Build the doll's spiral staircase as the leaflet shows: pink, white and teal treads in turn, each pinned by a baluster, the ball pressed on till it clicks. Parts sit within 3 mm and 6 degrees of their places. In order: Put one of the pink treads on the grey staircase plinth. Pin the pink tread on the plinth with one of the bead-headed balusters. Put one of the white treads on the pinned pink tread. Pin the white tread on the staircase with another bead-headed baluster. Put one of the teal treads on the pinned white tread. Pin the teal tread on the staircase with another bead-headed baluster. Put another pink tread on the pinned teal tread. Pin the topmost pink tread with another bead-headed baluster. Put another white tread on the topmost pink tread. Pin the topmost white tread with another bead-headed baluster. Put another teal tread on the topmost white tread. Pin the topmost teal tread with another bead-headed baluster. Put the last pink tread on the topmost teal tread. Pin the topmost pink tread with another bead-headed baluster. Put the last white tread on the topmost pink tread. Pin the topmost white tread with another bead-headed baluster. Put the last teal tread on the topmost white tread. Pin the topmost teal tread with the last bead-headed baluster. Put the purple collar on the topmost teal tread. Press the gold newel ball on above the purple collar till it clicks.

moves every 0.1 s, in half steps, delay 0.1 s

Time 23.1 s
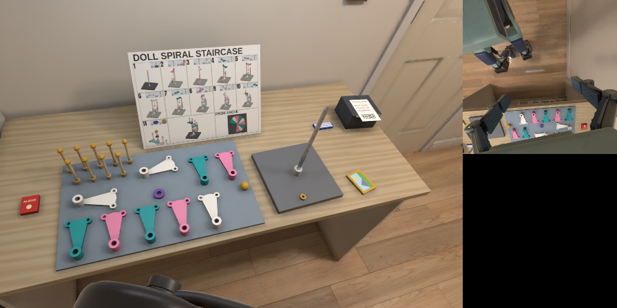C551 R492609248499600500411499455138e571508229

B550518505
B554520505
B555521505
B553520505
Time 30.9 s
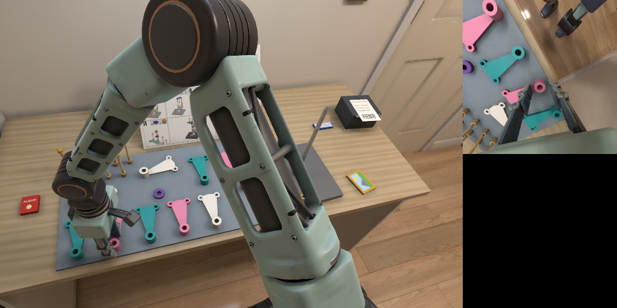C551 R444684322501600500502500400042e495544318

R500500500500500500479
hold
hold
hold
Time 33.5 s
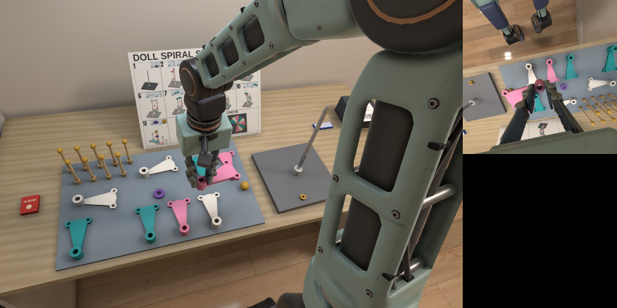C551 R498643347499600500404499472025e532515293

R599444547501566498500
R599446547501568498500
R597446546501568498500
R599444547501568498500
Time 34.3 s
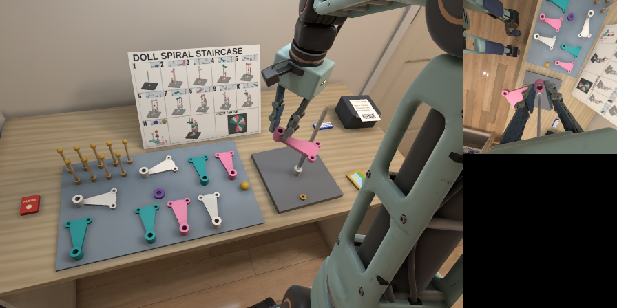C551 R543617367499600500428499569025e541512286

R597446546501566498500
R592452543501562498500
R585458539501558498500
R566470532501546498500
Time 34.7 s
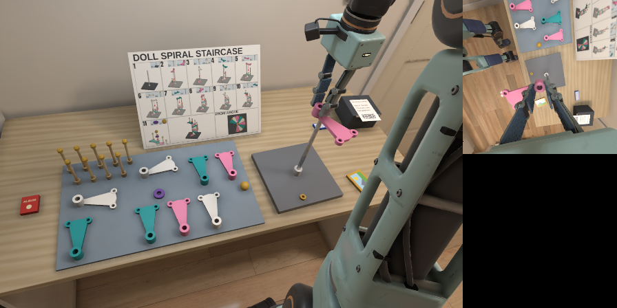C551 R564606376500600500470500595025e545515292

R548484523501532498500
R529496514501520498500
R513504505500510500500
R504504501
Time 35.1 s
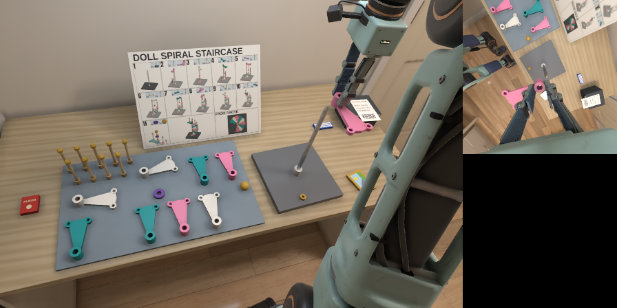C551 R573603380500600500492500600025e548517298

hold
R500500500
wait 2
R495506511
R492512521
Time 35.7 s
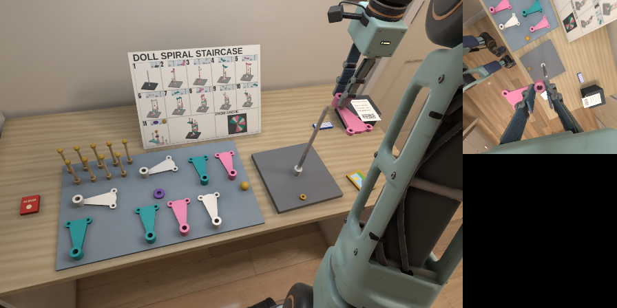C551 R573603381500600500492500600025e549518298

R489520526
R490522522501502498500
R495526513
R499528504502500501500
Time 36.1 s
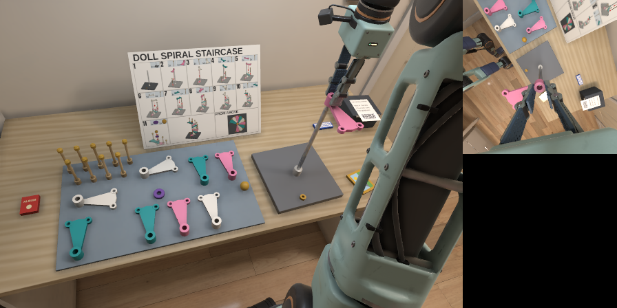C551 R571607385500600499493501600025e549520303

R500534500502500501500
R500542500501500496500
R498554499502500486500
R496564499503500474500
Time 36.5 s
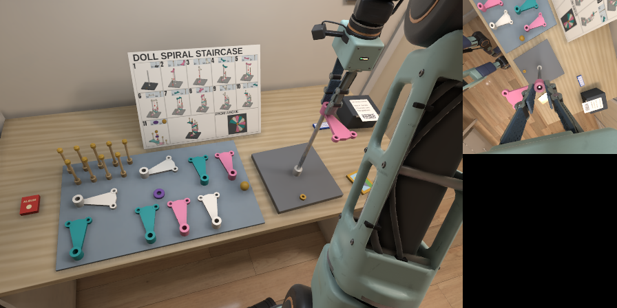C551 R571616386503600500493500600025e549521304

R494570498503500466500e465506514
R494574498501500463500
R494574498503498464500
R494574498503498464500
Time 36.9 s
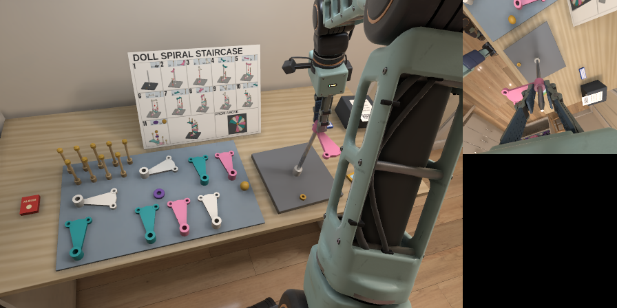C551 R570632386528596502494500600025e541523308

R496576499503500472500
R498580499501500482500
R499582498500500492500
R501584498
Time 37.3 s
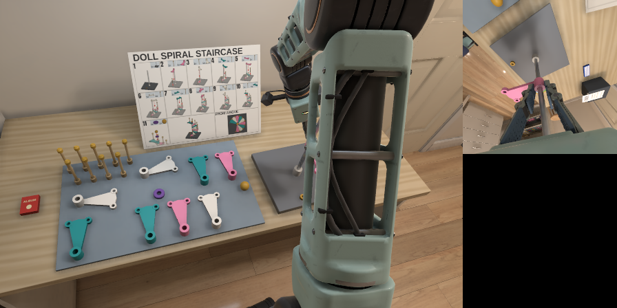C551 R569650386545589503493500600025e531529316

R501584498e496540540
R501580498e498542541
R501568498e493540533
R501554498e493534527
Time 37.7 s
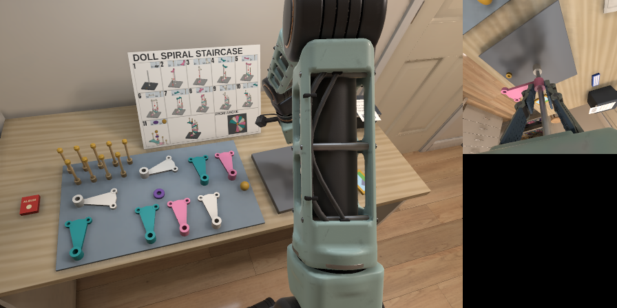C551 R569668386545589503493500600025e528538326

R501536498e497522518
R501520498
R501508498
hold
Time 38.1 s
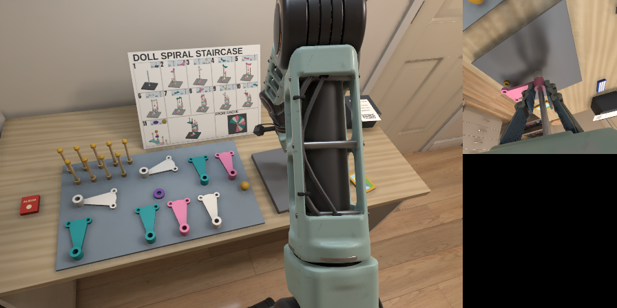C551 R569675386545589504493500600025e527544330

hold
R500500500
hold
R499498502
R499498502500500500515
hold
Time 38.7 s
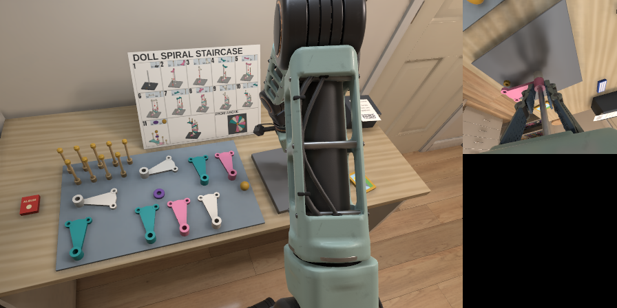C551 R569675386545589503493500600025e527544330

hold
hold
R500498500
R494490498
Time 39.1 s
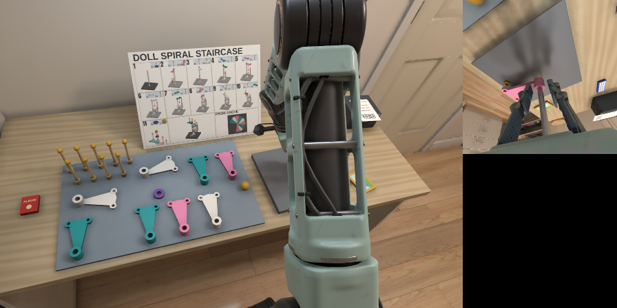C551 R569674386545589503493500600040e527544330

R486476496
R474452495
R460434496499498502490
R433438495499492512500
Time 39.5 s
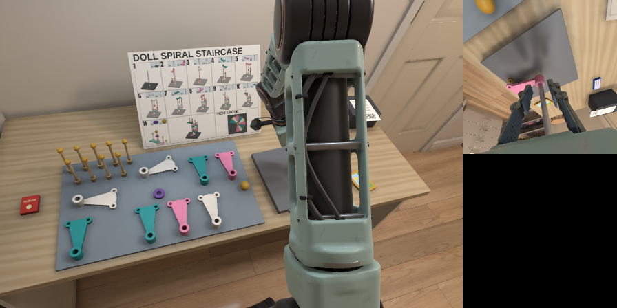C551 R565667386545589504493499600040e526540327

R409452493496486522500
R393470491494482530500
R382484492492478537500
R376492490490474537500e537488491
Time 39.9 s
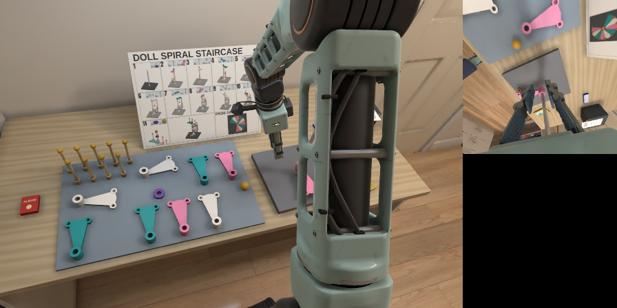C551 R544657384528596506481499598030e528530317

R374494490489472532500e527498499
R372494491489472526500e507506506
R370494491493472519500e491510510
R373496489495474513500
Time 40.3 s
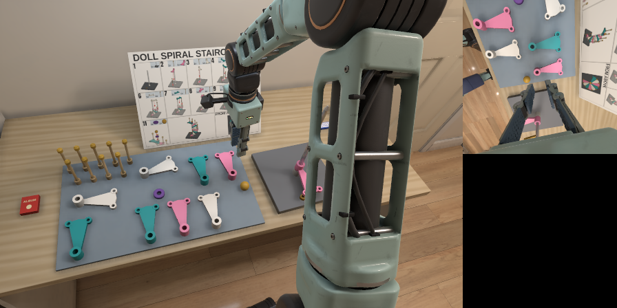C551 R516655382506600502461500592030e532529316

R373496489496474509500
R374494490497474505500
R371494489499472504500
R373494489499472502500
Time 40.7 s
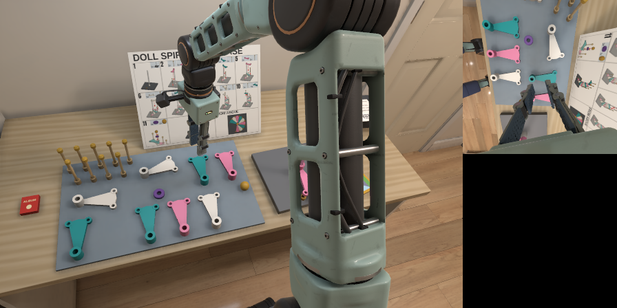C551 R492654380501600500445500584030e525532319

R376496490500474500500
R376494492500474500500e446534515
R373494489499472502500
R380498491501474502500
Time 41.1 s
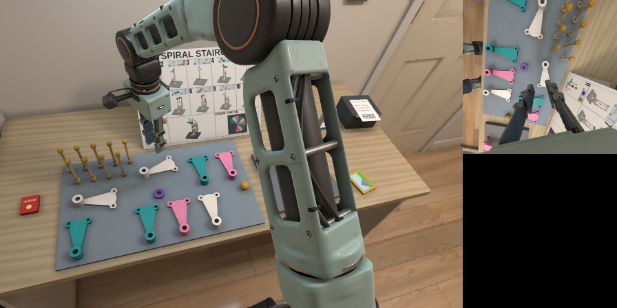C551 R460652378501600500427501568030e512538321

R393502491502478501500
R417510493500482500500
R447518496499488502500
R475518500
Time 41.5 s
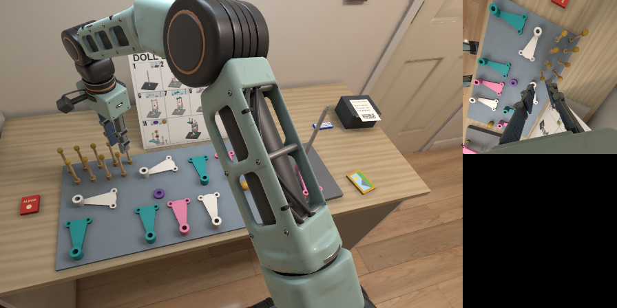C551 R439654376501600500417501556030e499548323

R494514500
R501510498502500501500
hold
hold
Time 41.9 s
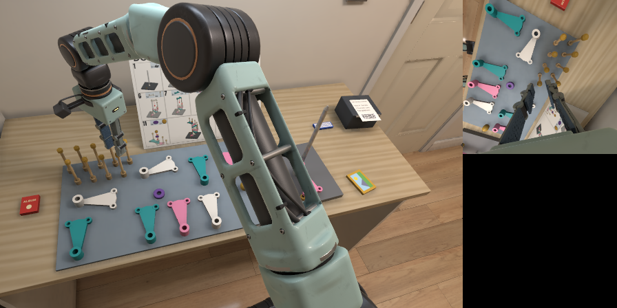C551 R437657376500600500416500555030e497550324

hold
hold
R500510500
R502520501
R502532501
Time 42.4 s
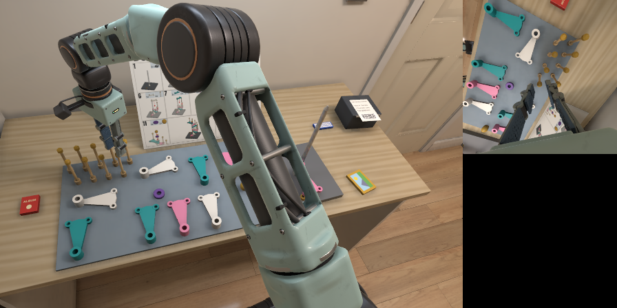C551 R437657376500600500416500555030e497550324

R501536502
R500528500
R500514500
R500504500
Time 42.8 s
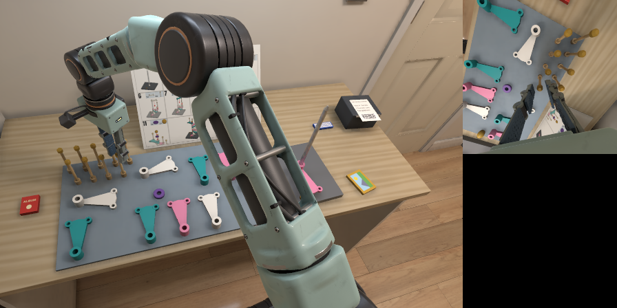C551 R437664376500600500416500555030e496554325

hold
R500500500
R500500500500500500479
hold
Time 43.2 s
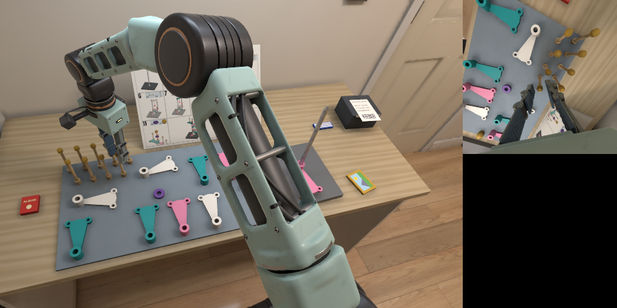C551 R437665376500600500416500555030e495554325

hold
hold
hold
hold
R500500500500500500496
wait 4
R500486500
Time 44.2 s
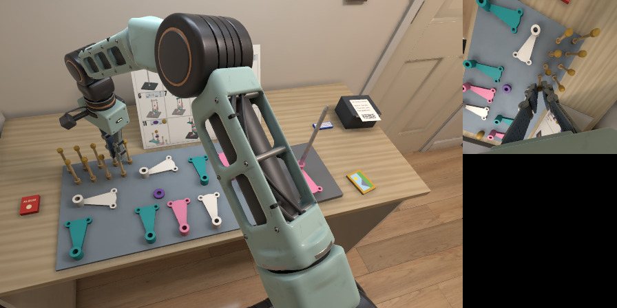C551 R437665376500600500416500555013e495554326

R502470501
R517452498500498500500e526470494
R540446496498494499500
R578452496498488501500
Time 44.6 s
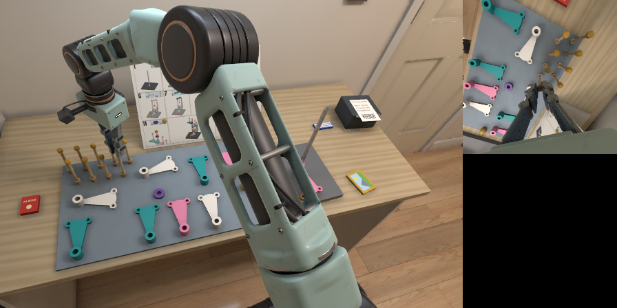C551 R439659376500600501416500554013e498550325

R606468491498486501500
R625480489500484500500
R625488487499482498500
R627492488499482498500
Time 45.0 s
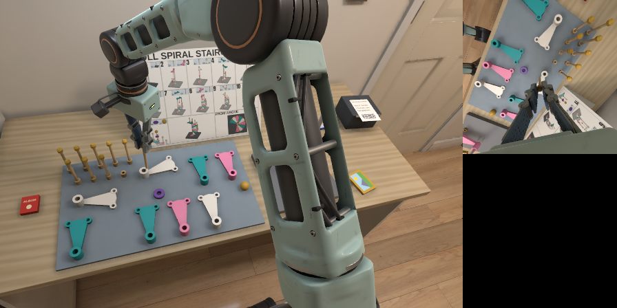C551 R456651374499600501412499547013e514537320

R625492489498484499500
R629492490498484499500e574468476
R627492490498482499500e571474473
R627494490499482498500e566476470
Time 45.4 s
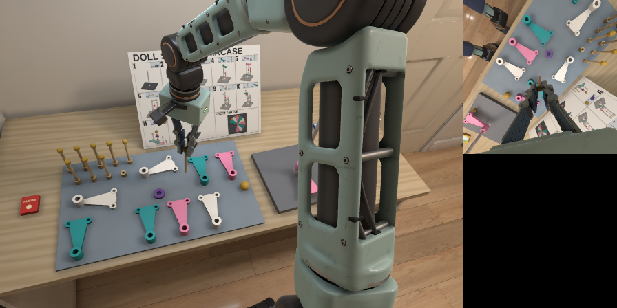C551 R488649371499600501406499533013e530527314

R625492489499482498500
R624492491500482500500
R627492490500484500500
R627492488499484498500
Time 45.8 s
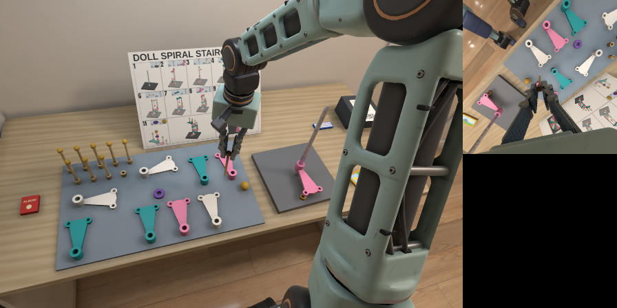C551 R516648369499600500402499519013e544522307

R627494490499482498500
R626494492501482498500
R625494489500482500500
R622496491500484500500
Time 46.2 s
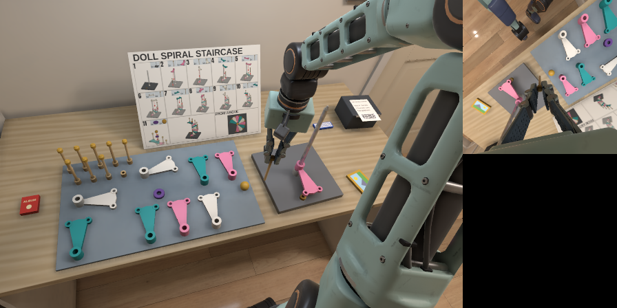C551 R541646367500600500400500508013e555520300

R614500493501484498500e548506484
R589506492499488498500e541510492
R562512493499492498500
R530516497
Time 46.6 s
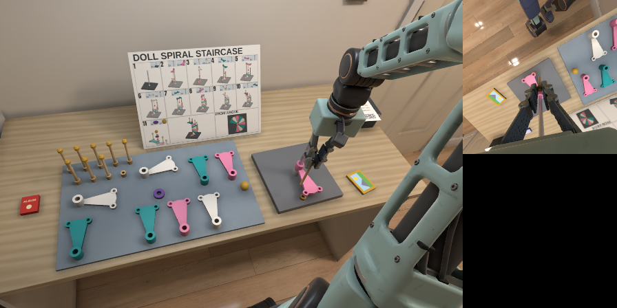C551 R569646364499600500400499495013e565521296

R508516500501498498500
R500508500
hold
hold
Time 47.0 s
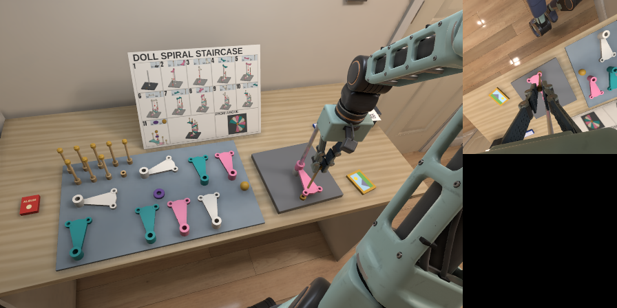C551 R573649364500600500400500492013e567523297

hold
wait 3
R500510500
R501518498
R501522498
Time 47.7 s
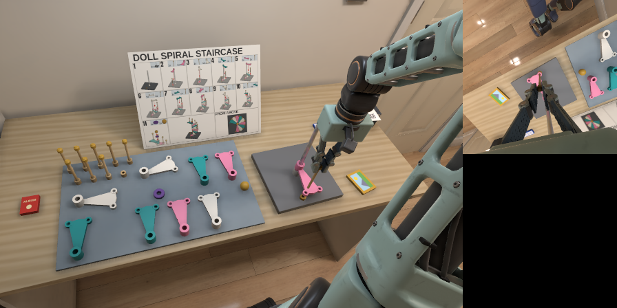C551 R573650364500600500400500493013e567523298

R500520500
R500520500
R500520500
R500520500
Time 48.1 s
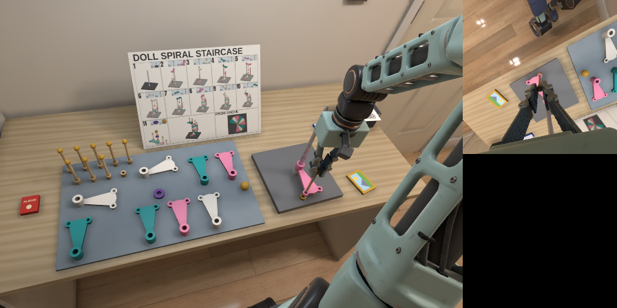C551 R573654364500600500400500493013e569525300

R498522499
R498522499
R500520500
R500514500
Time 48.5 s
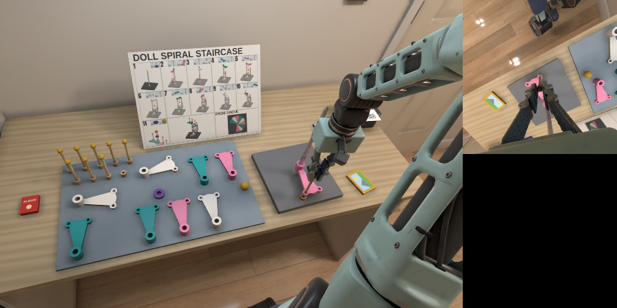C551 R573659364500600500400500493013e569527303

R500510500
hold
R500502500
hold
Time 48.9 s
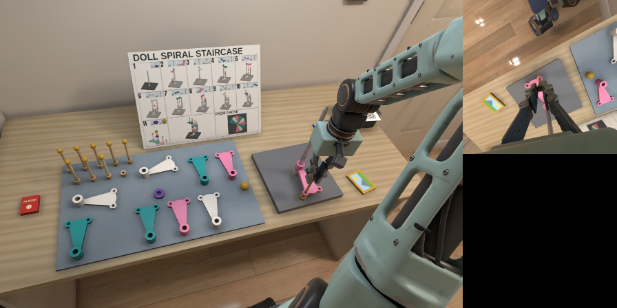C551 R573662364500600500400500493013e570528304

hold
hold
R500500500500500500515
hold
hold
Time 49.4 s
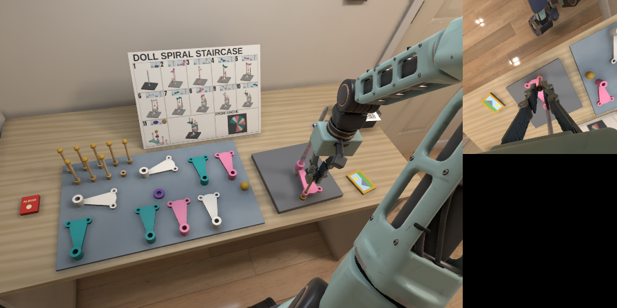C551 R573662364500600500400500493019e570528304

hold
R500492500
R500480500
R486462498500496500514
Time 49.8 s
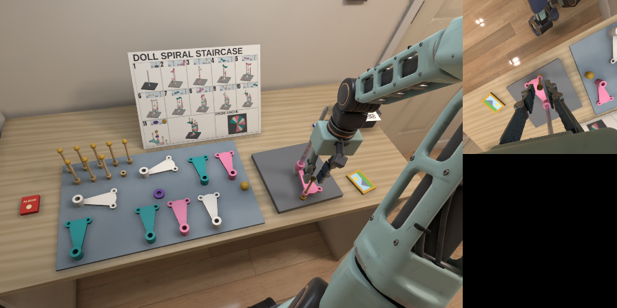C551 R573660364500600500400500493028e570528304

R462448496500490500500
R431444494500482500500
R401454493500476500500e460474477
R383468490500470500500
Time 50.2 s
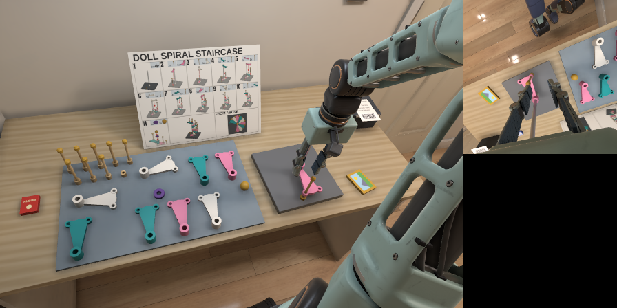C551 R561649363500600500402500483042e564522298

R376478490499468502500
R374488490498468501500
R374498490498468501500
R373506489499468502500
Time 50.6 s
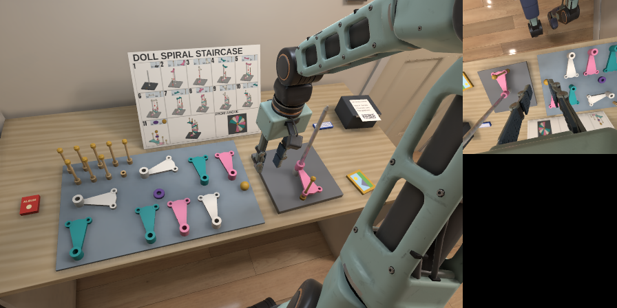C551 R534645361501600500409501459042e554518297

R375510488499468502500e469510531
R375514488499468502500e469516539
R374516490499468502500e462520542
R376516490501470502500e456524542
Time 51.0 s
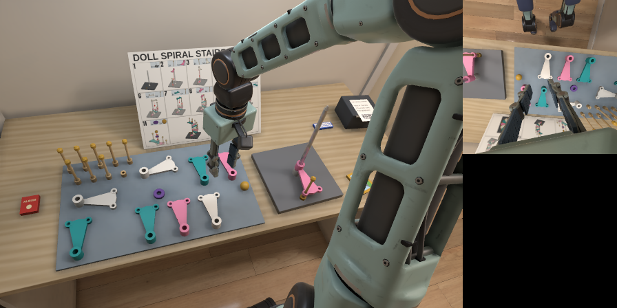C551 R506648358500600499422500438042e546521304

R375514488502470501500e451528543
R374514490500468500500e445532545
R374516490499468502500
R374520490501468502500
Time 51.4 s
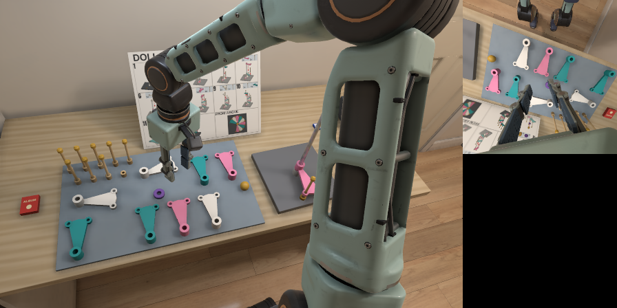C551 R478651356501600500439500421042e535527314

R375520488501468502500
R379524489499468502500
R378530491499468502500
R378538491501468502500e422568531
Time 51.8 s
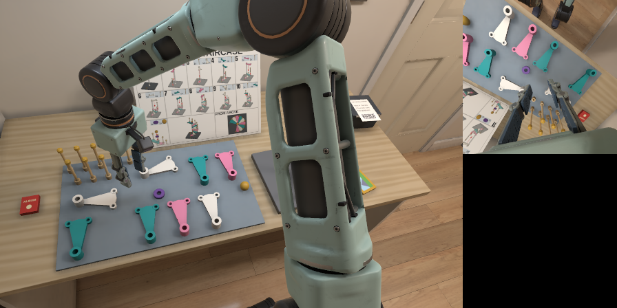C551 R450656354501600499460499408042e518537323

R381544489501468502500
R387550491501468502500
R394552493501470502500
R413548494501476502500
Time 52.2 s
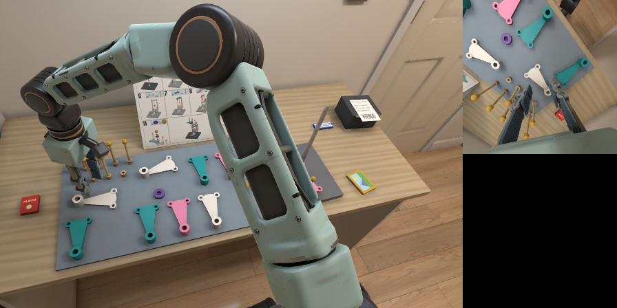C551 R424666352501600499484499401042e500554328

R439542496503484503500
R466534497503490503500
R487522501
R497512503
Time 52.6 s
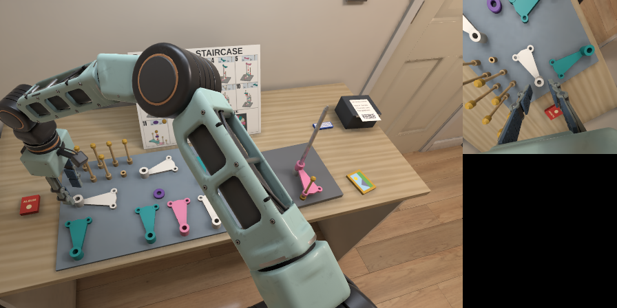C551 R412675351501600500495500400042e487567327

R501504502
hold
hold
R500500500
